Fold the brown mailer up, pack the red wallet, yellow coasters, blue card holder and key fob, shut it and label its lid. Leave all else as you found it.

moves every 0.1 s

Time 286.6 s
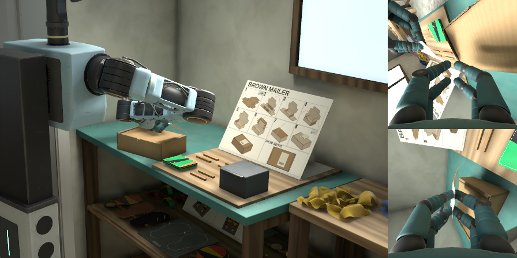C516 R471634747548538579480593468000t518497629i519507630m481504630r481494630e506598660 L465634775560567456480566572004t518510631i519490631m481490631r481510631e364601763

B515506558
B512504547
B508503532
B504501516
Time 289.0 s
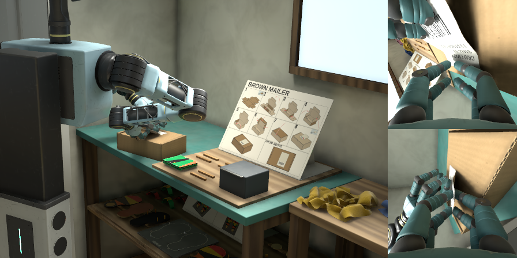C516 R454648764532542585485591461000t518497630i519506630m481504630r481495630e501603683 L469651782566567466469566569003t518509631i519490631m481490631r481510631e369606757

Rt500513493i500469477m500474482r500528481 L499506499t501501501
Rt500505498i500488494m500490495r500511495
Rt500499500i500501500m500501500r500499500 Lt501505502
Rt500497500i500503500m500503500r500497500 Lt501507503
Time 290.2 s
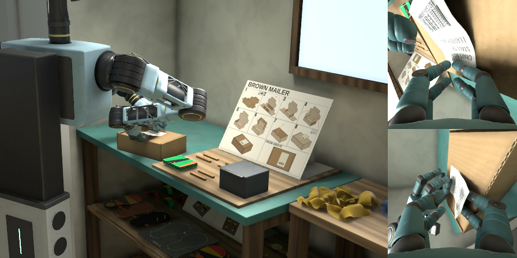C516 R454648764532542585485591461032t518478631i519526630m481522631r481478631e501603683 L469651782567567467469566569001t519507630i519490631m481490631r481510631e369606757

R497500494 Lt501514504
R494500491i500503501 Lt501514505
R492500489i500502501 Lt500515505
R491499487i500501501 Lt500516505
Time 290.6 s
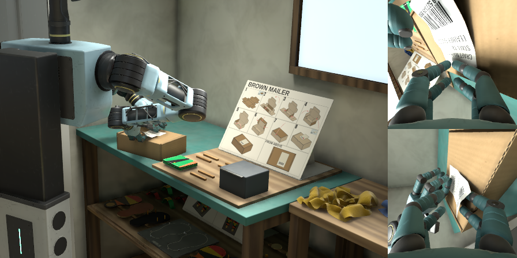C516 R453648763532542585485591461032t518478631i519526631m481522631r481478631e501604683 L469651782566567466468566568000t519506630i519490631m481490631r481510631e369606757

R490499486i500501500 Lt500517505
R490498486i500500499 L499504499t499518505
R489498485i500499499 Lt499518505
R487497482i500496499 Lt499519505
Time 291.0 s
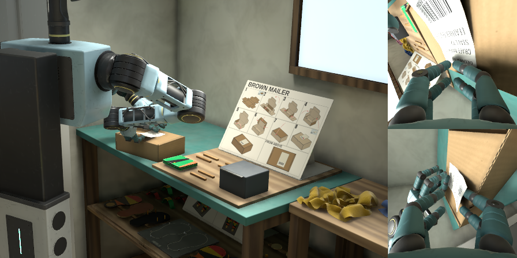C516 R450647758532542585485591461032t518478631i519526631m481522631r481478631e501605683 L469651781566567466468566568001t519508630i519490631m481490631r481510631e369606757

R485495481497500501500t500501500i500495500m500499500r500501500 Lt500519505
R486488482492500503500t500503499i500494499m500494499r500505499
R489482486487500505500t500502500i500496500m500498500r500502500 Lt500519505
R493480492485500506500t500504499i500494498m500494498r500506498 Lt500520505
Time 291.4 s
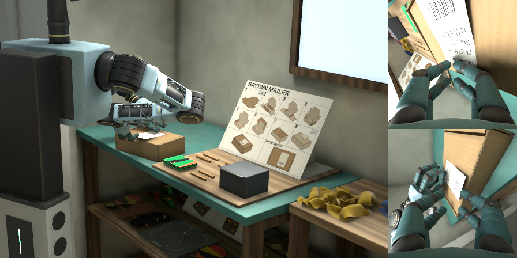C516 R445644751531549581482587454025t518480630i519521631m481519631r481481631e500605683 L469651781566567466468566568002t518508630i519490631m481490631r481510631e370606757

R496482496486500505500t500499500i500500501m500501500r500499500
R498488499490500504500t500499501i500500501r500499501
Ri500501501 Lt500521505
hold
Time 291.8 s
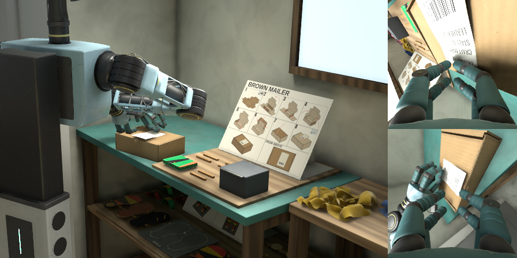C516 R444639750528561574478579443024t518480631i519520631m481519630r481481631e501603684 L469651781566567466468566568002t518509631i519490631m481490631r481510631e370606757

hold
Lt500521504
Lt501522504
hold
R501499502498502501500 L497499502
R503499505494504503500 L492486504
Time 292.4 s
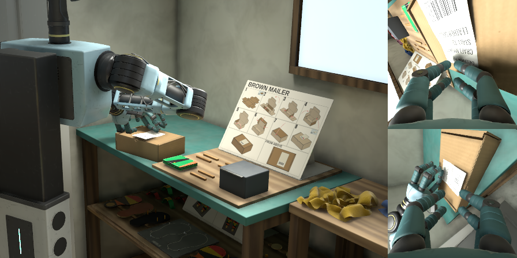C516 R444639750528562573477578442024t518480631i519520631m481519631r481480631e501603685 L469650781566567466468566568005t519511631i519490631m481490631r481510631e369606757

R505498509490507506500 L479475509t500520505e477492511
R507497512486510508500 L463470514500501500500t500514503
R507495512484512509500t500501500 L449470516500502499500t500497500
R508495512483513510500 L441473517500503500500t500484497
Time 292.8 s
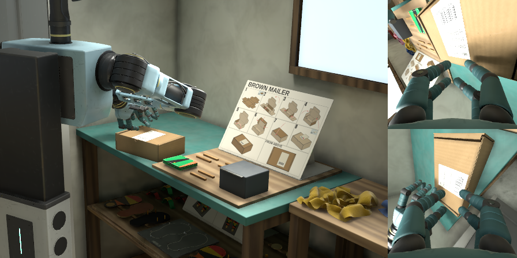C516 R447639754529575560464566434024t518480631i519520631m481520631r481480631e499602687 L458642786566567466468565569022t519529635i519490631m481490631r481510631e358603761

R509496512483513510500 L438476518500503500500t500482496
R511497514483512510500 L438479520500503500500
R513499515483511511500 L447483517t500494498
R514500517483510512500 L462487512e478491502
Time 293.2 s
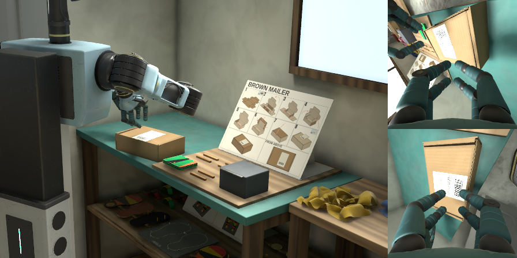C516 R450638759526589538447546429023t518481631i519520631m481520631r481480631e495601691 L437634793566567465470565570005t519511631i519490631m481490631r481510631e343601762

R517503519483507513500i500499500m500499501r500501500 L479492505
R519506521483504514500 L491496501
R522511523483502514500
R523516524483501514500
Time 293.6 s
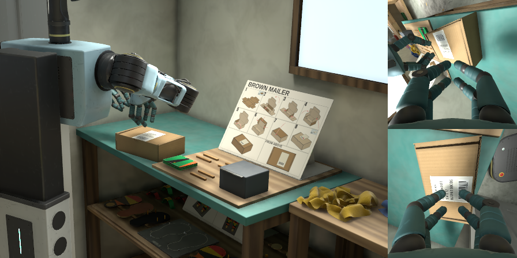C516 R457641766513598515436520425023t518481631i519519631m481519631r481481631e492599695 L432632794565567465471565570004t519510631i519490631m481490631r481510631e339599762

R519523521486500512500 L500499499500501500500
R513532514491500509500
R508533506495500505500
R504526501
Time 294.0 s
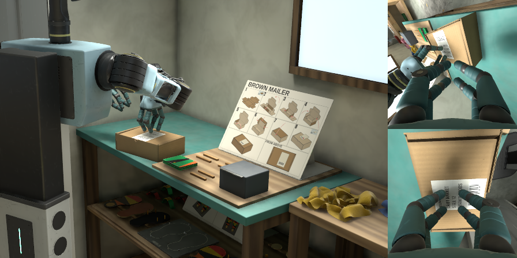C516 R461649772501600501435501424023t518481631i519519631m481519632r481481631e486598699 L432632795565567464471566570004t519510631i519490631m481490631r481510631e340599762

R502511498
R499498496
R496496493r500499500
R491498488
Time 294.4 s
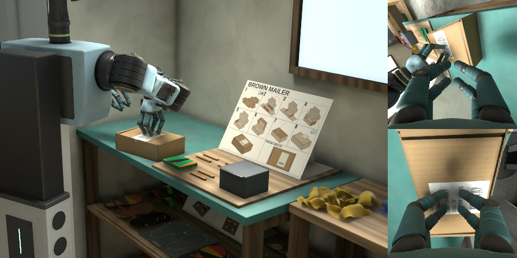C516 R461653772500600500435500424023t518481631i519519631m481519632r481481631e486599699 L432632794565567464471566570004t519510631i519490631m481490631r481510631e340599762

R491502487 L500499498
R493507490
R496504494
R498498495
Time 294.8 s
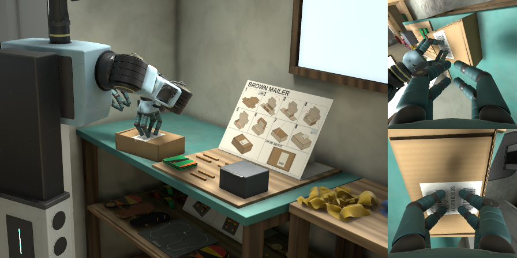C516 R459653769501600500435501424024t518479631i519519631m481519632r481481631e487601697 L432632794565567464471565570004t519510631i519490631m481490631r481510631e340599762

R495496493
R491497488t500502500
R490502487t500501500
R494507490
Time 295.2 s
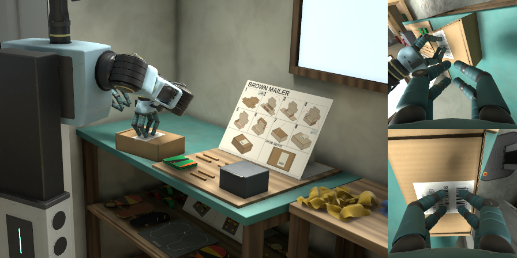C516 R456653766500600500435500424022t518481631i519519631m481519632r481481631e488602696 L432632795565567464471566570004t519510631i519490631m481490631r481510631e340599762

R498503495
R500494497
R503480494t500499500i500501500m500502500r500499500
R509461489
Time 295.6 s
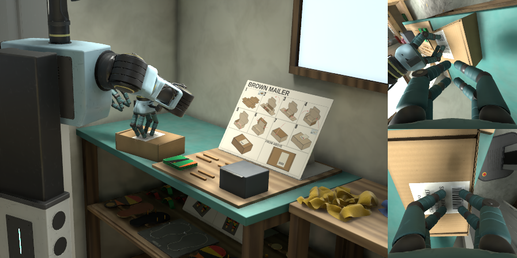C516 R455651764500600500435500424022t518481631i519519631m481519632r481481631e489602695 L432632795565567464471566570004t519510631i519490631m481490631r481510631e340599762

R517452480500499500500t500496500i500504500m500504500r500496500e524484492
R524456471e534478485
R529463465t500495500i500506500m500506500r500494500e542469478
R531468462499499501500r500496500e541470473
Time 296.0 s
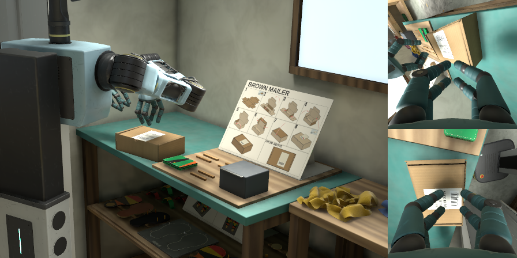C516 R463636756501600501436501424031t518477631i519523631m481523632r481477631e500595690 L432632794565567464471566570004t519510631i519490631m481490631r481510631e340599762

R530472463499499501500t500495500i500505500m500505500r500495500e536473471
R526476467r500497500e528477474
R519482476499499500500e519482481
R511490486
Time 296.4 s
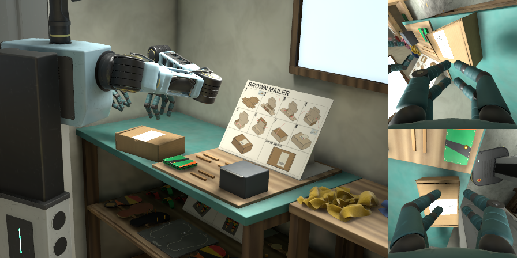C516 R471628746500600502436501423039t518472631i519528631m481527632r481473631e511587680 L432632794565567464471566570004t519510631i519490631m481490631r481510631e340599762

R504496494
hold
hold
hold
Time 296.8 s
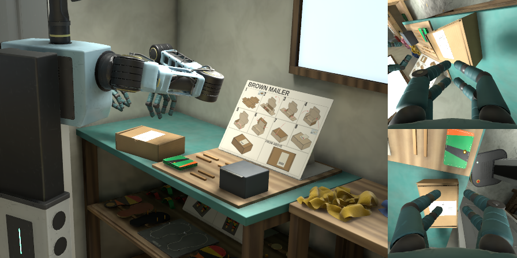C516 R473626744500600500437501423040t518472631i519528631m481528632r481472631e512586679 L432632795565567464471566570004t519510631i519490631m481490631r481510631e340599762

hold
hold
R500498498
hold
R500499498
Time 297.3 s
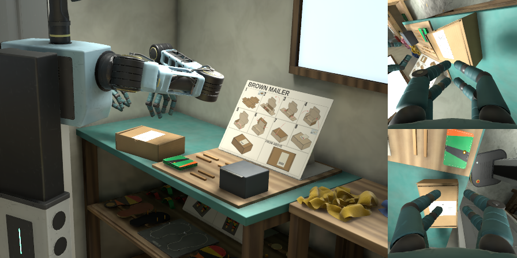C516 R473626744500600500437500423040t518472631i519528631m481528632r481472631e512586679 L432632794565567464471566570004t519510631i519490631m481490631r481510631e340599762

hold
hold
R500501500 Lt500512500i500488500m500488500r500512500
R500502501 Lt500518500i500482500m500482500r500518500
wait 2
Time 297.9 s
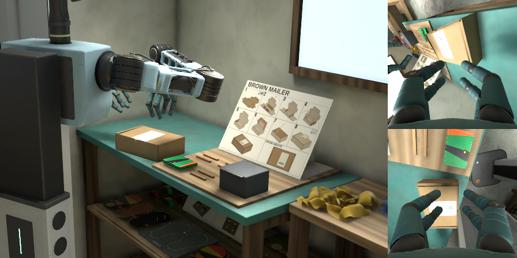C516 R473627744500600500437500423040t518472631i519528631m481528632r481472631e512586679 L432632794565567464471565570033t519526631i519476632m481476631r481524631e340599762

hold
hold
hold
hold
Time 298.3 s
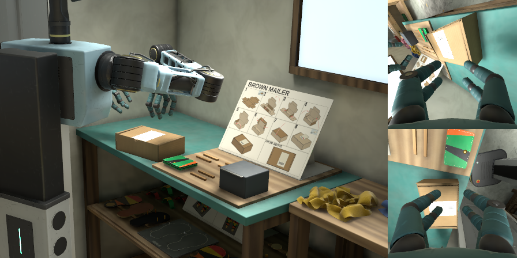C516 R473627744500600500437500423040t518472631i519528631m481528632r481472631e512586679 L432632794565567464471565570040t519528631i519472631m481472631r481528631e340599762

hold
hold
hold
hold
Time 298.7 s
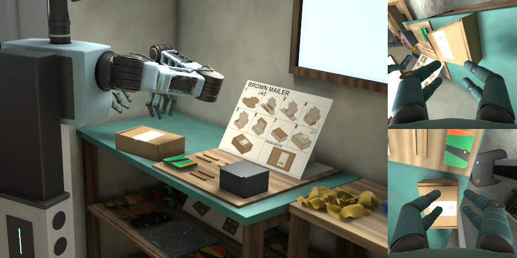C516 R473627744500600500437500423040t518472631i519528631m481528632r481472631e512586679 L432632794565567464471566570040t519528631i519472631m481472631r481528631e340599762

done
